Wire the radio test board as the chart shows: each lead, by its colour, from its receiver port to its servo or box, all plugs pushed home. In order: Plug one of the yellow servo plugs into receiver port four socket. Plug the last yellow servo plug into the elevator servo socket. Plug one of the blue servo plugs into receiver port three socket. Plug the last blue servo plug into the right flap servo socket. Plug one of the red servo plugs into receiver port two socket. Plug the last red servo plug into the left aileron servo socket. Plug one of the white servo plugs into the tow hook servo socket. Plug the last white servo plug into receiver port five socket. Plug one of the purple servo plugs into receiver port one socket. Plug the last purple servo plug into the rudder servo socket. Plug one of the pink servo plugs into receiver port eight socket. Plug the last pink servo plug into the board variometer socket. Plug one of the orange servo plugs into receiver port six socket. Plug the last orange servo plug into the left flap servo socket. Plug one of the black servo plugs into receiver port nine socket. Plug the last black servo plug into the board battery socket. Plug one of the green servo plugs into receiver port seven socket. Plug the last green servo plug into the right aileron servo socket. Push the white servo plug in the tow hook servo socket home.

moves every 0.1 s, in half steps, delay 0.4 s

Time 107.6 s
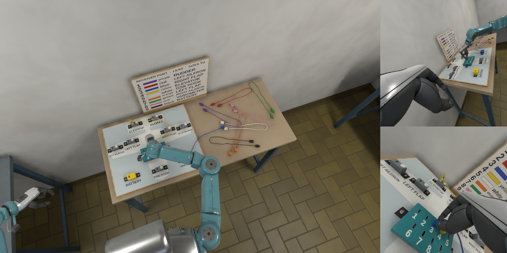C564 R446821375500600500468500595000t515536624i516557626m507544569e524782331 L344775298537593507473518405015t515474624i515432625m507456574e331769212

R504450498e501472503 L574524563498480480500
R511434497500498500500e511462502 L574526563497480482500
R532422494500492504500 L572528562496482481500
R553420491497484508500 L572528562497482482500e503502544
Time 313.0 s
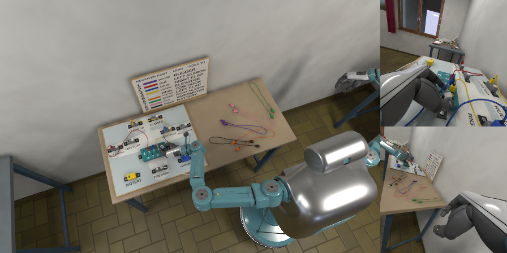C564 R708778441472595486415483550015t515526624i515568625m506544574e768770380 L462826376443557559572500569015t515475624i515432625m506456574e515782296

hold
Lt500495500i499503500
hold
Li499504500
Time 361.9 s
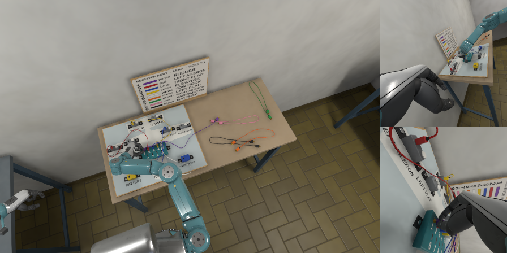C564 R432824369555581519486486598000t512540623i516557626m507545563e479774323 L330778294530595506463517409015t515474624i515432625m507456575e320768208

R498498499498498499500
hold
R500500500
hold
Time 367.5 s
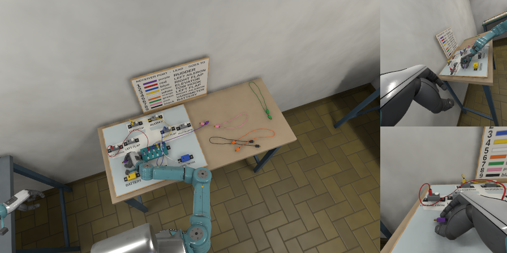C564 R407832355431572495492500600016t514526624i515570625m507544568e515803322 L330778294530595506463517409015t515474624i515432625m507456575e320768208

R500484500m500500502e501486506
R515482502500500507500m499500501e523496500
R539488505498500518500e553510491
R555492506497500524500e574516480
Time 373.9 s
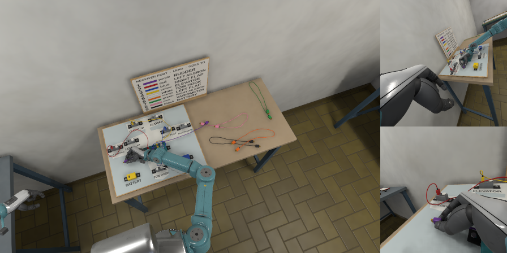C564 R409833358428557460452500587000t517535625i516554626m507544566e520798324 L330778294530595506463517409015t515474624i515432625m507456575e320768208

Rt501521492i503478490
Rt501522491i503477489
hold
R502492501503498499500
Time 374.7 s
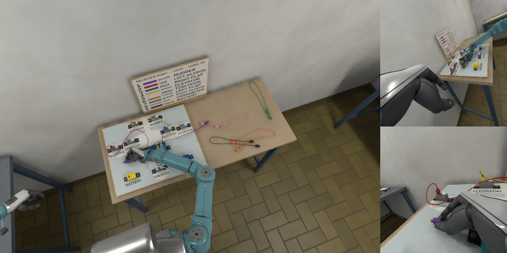C564 R409833358429558460451500587000t516535624i517554626m507545563e520798324 L330778294530595506463517409015t515474624i515432625m507456575e320768208

R512478507531480489500t501511497
R513480506530480490500
R513482506530478490500t501512496i502490496
R513484506531478489500
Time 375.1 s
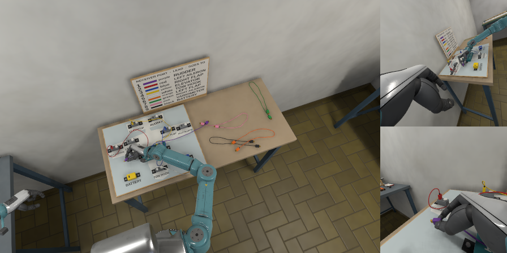C564 R412826360436567462442491581000t516535625i517554626m507545562e521794325 L330778294530595506463517409015t515474624i515432625m507456575e320768208

R513486506531480489500
R513486506530480490500e502480504
R513488506530478490500
R513488506530480490500
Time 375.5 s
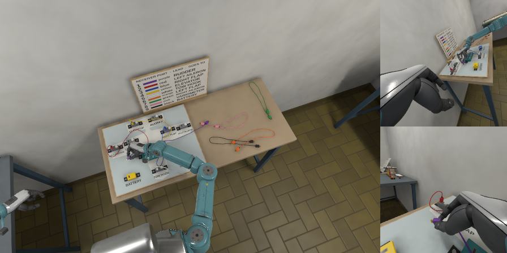C564 R415823361448580470429479567000t516535625i516555626m507545562e521792326 L330778294530595506463517409015t515474624i515432625m507456575e320768208

R514490504530480490500
R514490504531480489500
R513490506531480489500
R513492506531480489500
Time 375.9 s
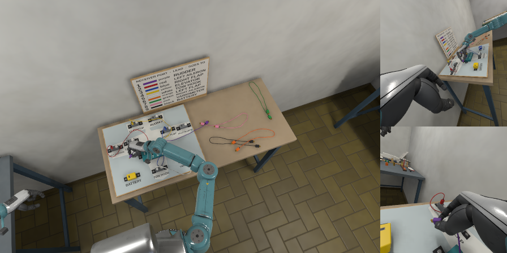C564 R418821363458589482418472550000t516535624i517555626m507545562e522788326 L330778294530595506463517409015t515474624i515432625m507456575e320768208

R514494504530478490500
R514494504530478490500
R514492504530480490500
R514494504531480489500
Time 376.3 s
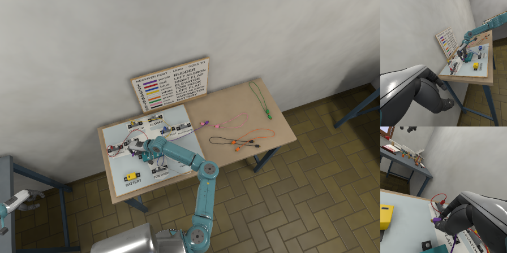C564 R422819365467595497410470530000t516535624i517555626m507545562e523786327 L330778294530595506463517409015t515474624i515432625m507456575e320768208

R514496504531480489500
R514498504528480489500
R514500504530480490500t502510497i502488496
R514500504531480489500e510488499
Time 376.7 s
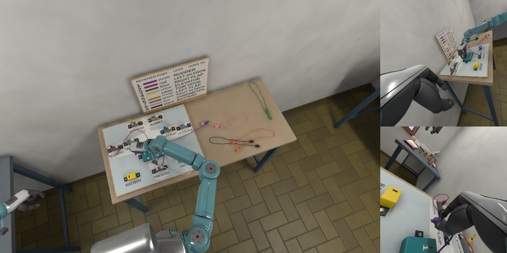C564 R425817366474595514404473508000t516535624i517555626m507545562e524784327 L330778294530595506463517409015t515474624i515432625m507456575e320768208

R514500504531480489500e510486499
R514502504530478490500
R514506504530478490500
R512510503525482490500
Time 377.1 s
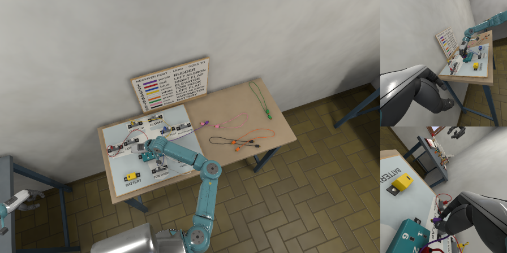C564 R428817368479592532402481489000t517535624i517555626m507545562e526782326 L330778294530595506463517409015t515474624i515432625m507456575e320768208

R511516502520486491500
R508516503513492494500
R506510501506496499500
hold
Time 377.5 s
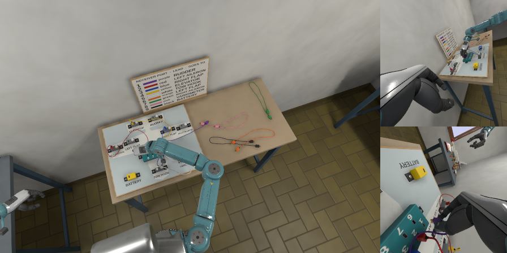C564 R431818369479585548405493471000t517535624i517555626m507545562e528781326 L330778294530595506463517409015t515474624i515432625m507456575e320768208

R500500500500500500500
hold
hold
hold
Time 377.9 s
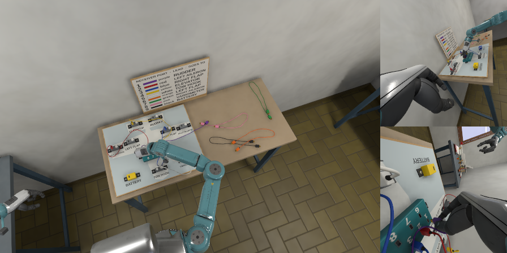C564 R432820369479583552406497467000t517535624i517555626m507545562e529782326 L330778294530595506463517409015t515474624i515432625m507456575e320768208

R502508501500502507500
R502514501500504514500
R501514503503502511500t499511496i501487495
R501508503
R500504500502502497500
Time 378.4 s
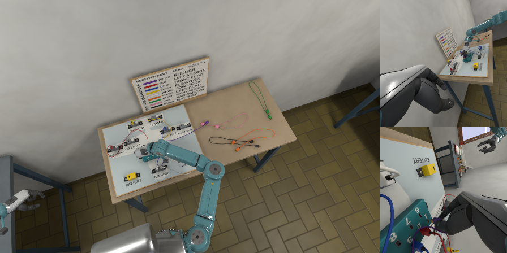C564 R432820369479583552406497467000t517535624i517555626m507545562e530783325 L330778294530595506463517409015t515474624i515432625m507456575e320768208

R502504497
R501502498499502502500
R501502503496502510500
R499502502499502502500
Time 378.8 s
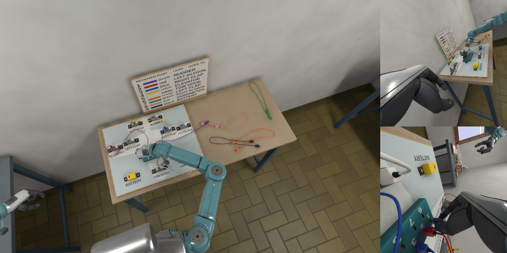C564 R432822370475580554406492468000t516535624i516555626m507545562e531785325 L330778294530595506463517409015t515474624i515432625m507456575e320768208

R499502497503502492500
R498502499501502498500
R501504503497502508500
R503504502497502505500
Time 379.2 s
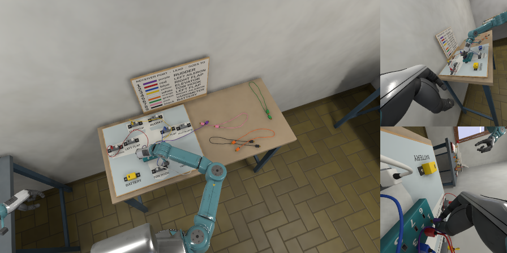C564 R432823370474580553405489470000t515535624i516555626m507545562e532786324 L330778294530595506463517409015t515474624i515432625m507456575e320768208

R500502500501502498500
R498504499t502514496i503485495m500500501
R500504500499502497500t502516495i503483493
Rt502519494i503481492
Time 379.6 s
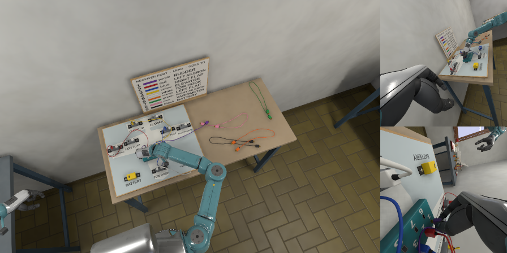C564 R432823370475580554405489471000t515535624i516555626m507545562e532786324 L330778294530595506463517409015t515474624i515432625m507456575e320768208

Rt502520492i503478490
Rt503523491i503476489
Rt503523491i498476488
Ri501475488
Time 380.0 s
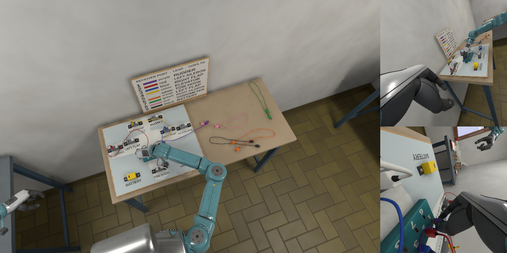C564 R432823370477581554404491472000t515535624i516555626m507545563e532786324 L330778294530595506463517409015t515474624i515432625m507456575e320768208

hold
hold
hold
R502500501500494500500
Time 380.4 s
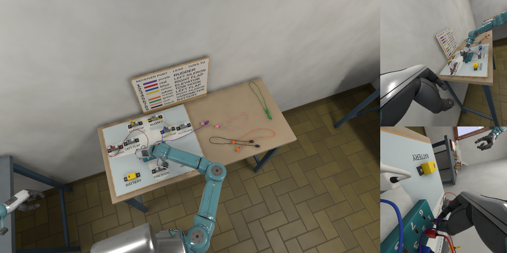C564 R432823369477581554404491472000t513537624i517555626m507545563e531786324 L330778294530595506463517409015t515474624i515432625m507456575e320768208

R501496498500490500500
R501494498
R501492498t504517494i503481492m500500499e502490501
Rt503511497i502487496
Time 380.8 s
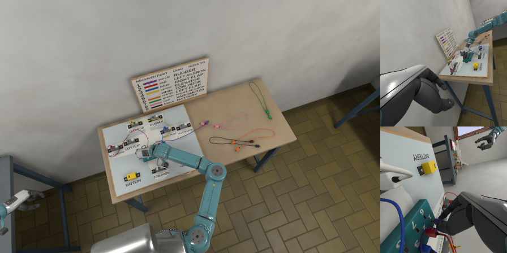C564 R432823369477581554404491472000t512536624i516554626m507545563e532786324 L330778294530595506463517409015t515474624i515432625m507456575e320768208

R498500499
R498502499502500497500t504511497
R498502499503502495500i500486495
R500502500501502503500
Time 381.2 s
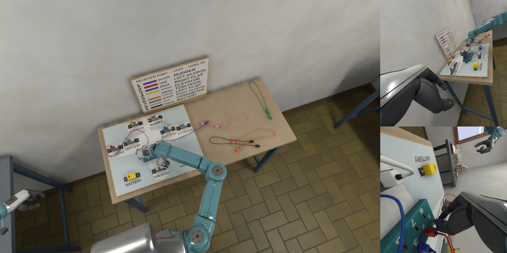C564 R433822369475581553406491468000t512536624i521554626m507545563e532785324 L330778294530595506463517409015t515474624i515432625m507456575e320768208

R502502501496502510500
R502502501499502502500
R498502499503502492500
R497502498501502498500
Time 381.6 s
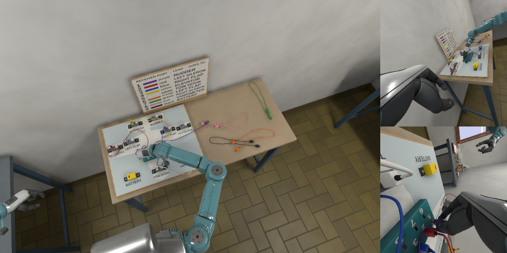C564 R432823369476581554405493469000t512535624i516554626m507545562e532785324 L330778294530595506463517409015t515474624i515432625m507456575e320768208

R499502502497502508500
hold
R502502501501502498500
hold
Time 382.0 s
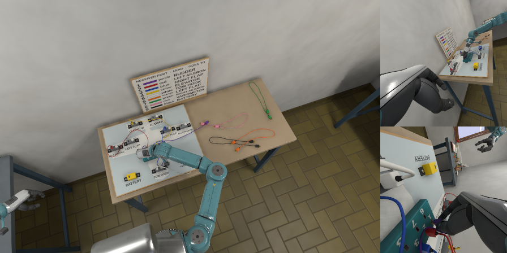C564 R432823369477581554405493470000t512535625i516554626m507545562e532785324 L330778294530595506463517409015t515474624i515432625m507456575e320768208

R499504497499502497500
R500504500
Rt504515496i503485495m500500501
Rt504517495i503482493
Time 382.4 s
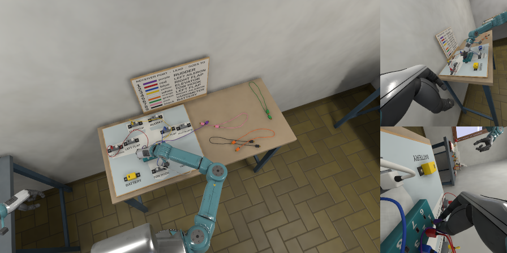C564 R433823369476580554405490472000t512535625i516554626m507545562e532785324 L330778294530595506463517409015t515474624i515432625m507456575e320768208

Rt505519494i504480492
Rt505522492i504477490
Rt505524491i505475489
R502504501502502501500t505527490i505473488
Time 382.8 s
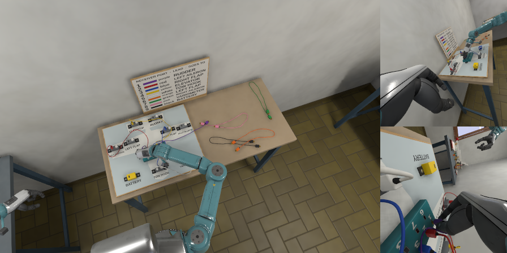C564 R432823369477581554404491472000t512535625i517554626m507545562e532785324 L330778294530595506463517409015t515474624i515432625m507456575e320768208

R504508498505512510500
R503510495509520515500t506526490
R501510494508520505500
R501510498506516490500
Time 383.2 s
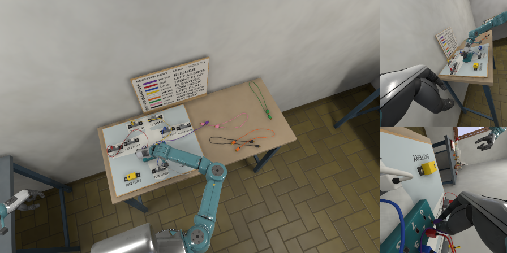C564 R432823369477581555404491473000t512535625i516554626m507545563e532785324 L330778294530595506463517409015t515474624i515432625m507456575e320768208

R502512501504504486500
R506512501503492492500
R508512503497484505500
R508512505492484516500
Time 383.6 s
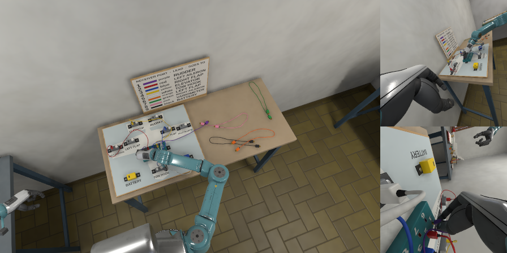C564 R433824368480576562402487484000t510536624i517553626m507545563e533788323 L330778294530595506463517409015t515474624i515432625m507456575e320768208

R507512507493494515500
R504514505496504507500
R501514503500514493500
R501514503503520483500
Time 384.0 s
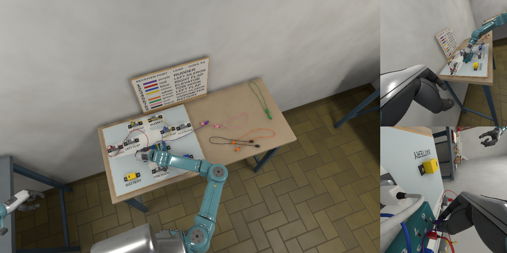C564 R433824368476575561403487477000t509537624i517553626m507545563e535788323 L330778293530595506463517409015t515474624i515432625m507456575e320768208

hold
R507512504498500499500
R508508505497488501500
R506506506499484497500e505476503
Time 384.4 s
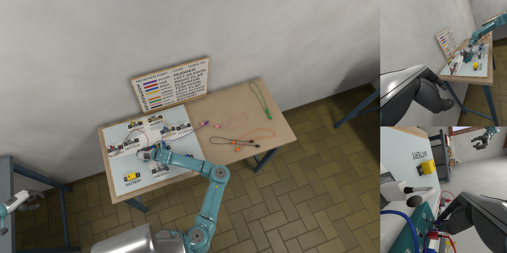C564 R432824368477575561403485481000t509537624i517553626m507545563e534789323 L330778293530595506463517409015t515474624i515432625m507456575e320768208

R503504507500486496500
R502502504500490496500
R502502504499494497500
hold
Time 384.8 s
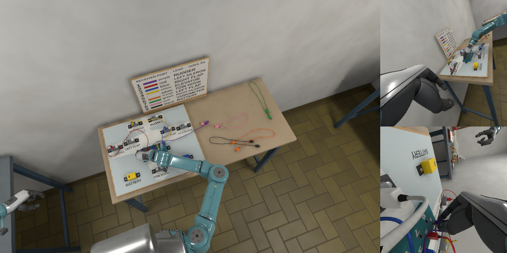C564 R433824368476575561403487479000t508537624i517553626m507545563e535787323 L330778294530595506463517409015t515474624i515432625m507456575e320768208

R500502500
hold
hold
R500504500500510504500
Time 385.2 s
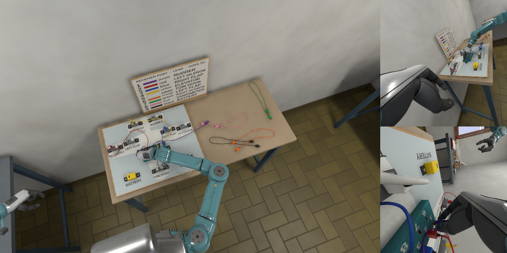C564 R433824369474576560404489473000t509537624i517553626m507545563e535785323 L330778294530595506463517409015t515474624i515432625m507456575e320768208

R500506500499520509500
R500508500498524511500
R500508500497524508500
R500510500499524497500
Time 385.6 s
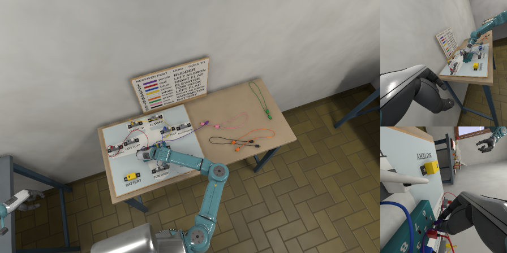C564 R433824368475576560404489473000t508537624i517553626m507545563e535785323 L330778294530595506463517409015t515474624i515432625m507456575e320768208

R502510501502520485500
R503510502502506485500
R506510501501492494500
R508510503500486504500
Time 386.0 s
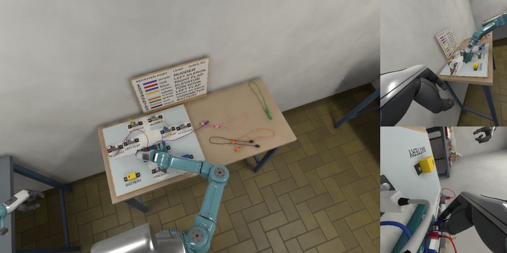C564 R433824368480575563402483490000t507537624i517553626m507545563e534791322 L330778294530595506463517409015t515474624i515432625m507456575e320768208

R507510504495486511500
R507510504495488516500
R507508504495490516500
R504508505495498511500t515524491i504477488
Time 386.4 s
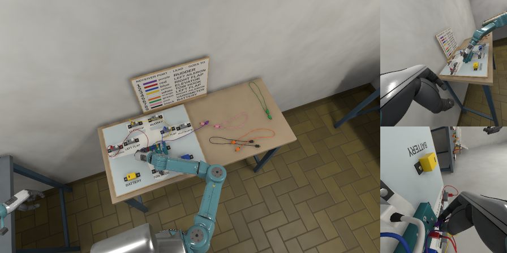C564 R433825368486575565401489491000t505538623i517552626m507545563e534790323 L330778294530595506463517409015t515474624i515432625m507456575e320768208

R501506506497506508500
R499506502499512497500
R496502500500514488500t517520495i503484492
R494500499502516485500t516508500i500498500m500500499
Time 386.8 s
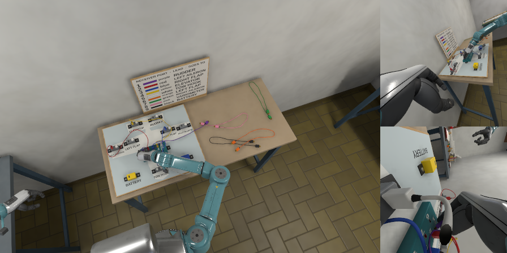C564 R434826368473574561404479483000t502540622i518548625m507545563e537791321 L330778294530595506463517409015t515474624i515432625m507456575e320768208

R497500498504514486500t508503501i499503502
R498500499501504494500t508506499i500499500
R500500500499496502500t509509497i501495497
R502500501500496504500t509512495i502492495
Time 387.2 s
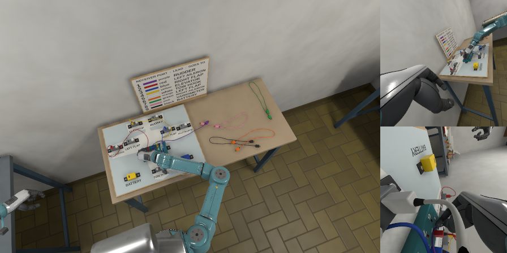C564 R434826369481575563402483492000t508553619i520532617m507545563e534793322 L330778294530595506463517409015t515474624i515432625m507456575e320768208

Rt509513495i502490494
Rt509512495i502492495
Ri501493496
hold
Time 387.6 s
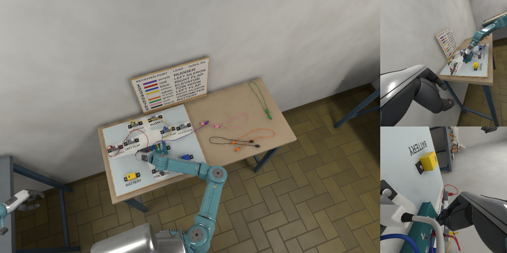C564 R433826368485575564401486494000t508552620i520535619m507546563e534793322 L330778294530595506463517409015t515474624i515432625m507456575e320768208

hold
Ri502492495
hold
hold
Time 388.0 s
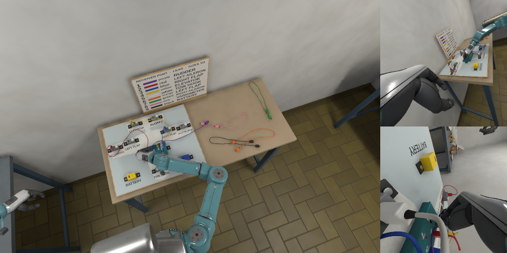C564 R433826368485575564401485494000t508553619i520533618m507546563e534793322 L330778294530595506463517409015t515474624i515432625m507456575e320768208

hold
hold
hold
hold
hold
hold
hold
hold
hold
hold
hold
hold
hold
hold
Ri501494496
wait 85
Rt509510496i501495497m500499500
Rt508499500i499506502m500498503
Rt507483504i497523507m500496506
Rt505474505i495534508m500498510
Rt506475505i496530507m500500506
Ri496526506m500501506
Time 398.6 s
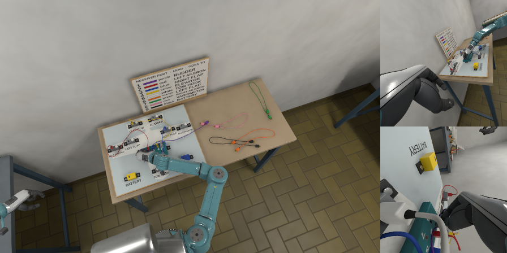C564 R433826368485575564401485494000t508553619i520534618m507545563e534793322 L330778294530595506463517409015t515474624i515432625m507456575e320768208

Rt504491501i499510501m500500502
Rt502493501m500500502
Rt502493501m500500501
Rt502492501
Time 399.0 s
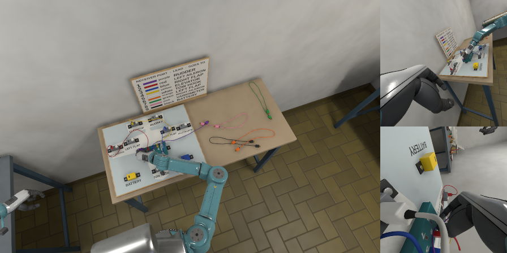C564 R433826368484575564401485494007t514531624i516564625m507543572e534793322 L330778294530595506463517409015t515474624i515432625m507456575e320768208

R503500502t501492501
R503492502t501491502
R504480500t500491502
R505462496
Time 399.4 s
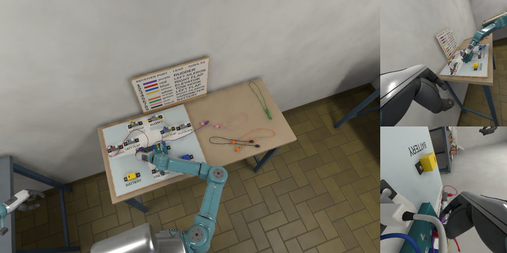C564 R433826368484575564401485494011t515530623i515568626m507543574e534793322 L330778294530595506463517409015t515474624i515432625m507456575e320768208

R506446490t497494501
R504438486t497498500
R504446486t499504499
R503470492t499505499
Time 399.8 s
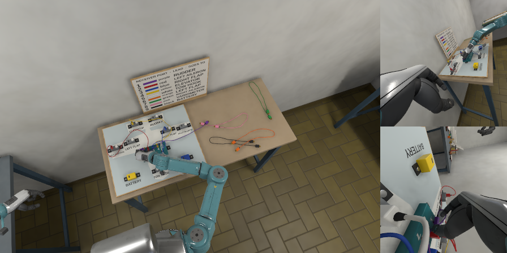C564 R433822368484575564401485494018t518523625i515568626m507543574e534791322 L330778294530595506463517409015t515474624i515432625m507456575e320768208

R501492498
hold
hold
Rt500501500
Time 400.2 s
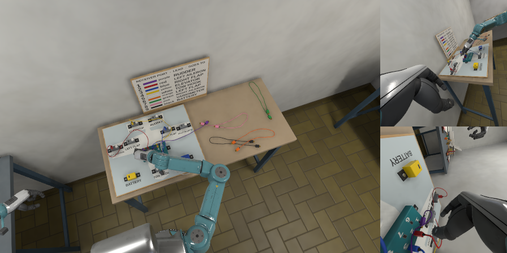C564 R434811365485575564401485494017t515523625i515568626m507543574e535786323 L330778294530595506463517409015t515474624i515432625m507456575e320768208

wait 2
R514476500486506503500 L506484509499488490500
R534452498474512507500 L515472521498476480500
R553446498470514507500 L523480531498472477500
R565456498470512507500 L530496540498472477500
R572460498469512509500 L532512546498472477500
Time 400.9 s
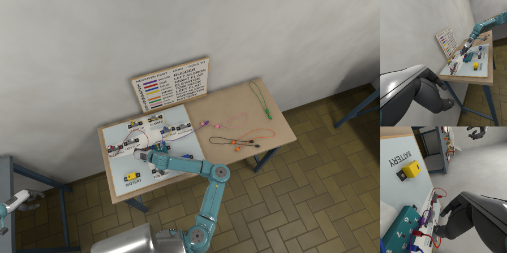C564 R434811365485576563401485494015t515525625i515568626m507543574e536785323 L330778294531595506465518408015t515474624i515432625m507456575e320768208

R580464496469514509500 L535518550499472478500
R586466495470514507500 L539522550499472478500
R588470496470514507500e556478464 L540528553498472477500
R590470495469514509500 L542532557498472477500
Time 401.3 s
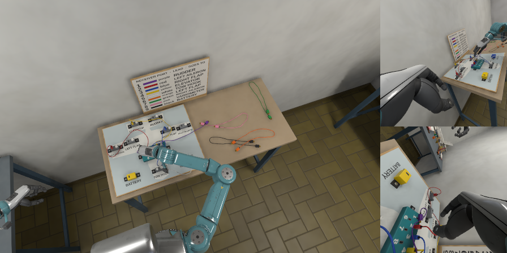C564 R444802364485586549402480506015t515525625i515568626m507543574e542780321 L335774300543590511484520403015t515474624i515432625m507456575e320768208

R593470494470514507500 L544534558499472478500
R596472494470512507500 L547538560499472478500
R596472494470512507500 L548540563498472477500
R596474494472512506500 L550540567499472476500
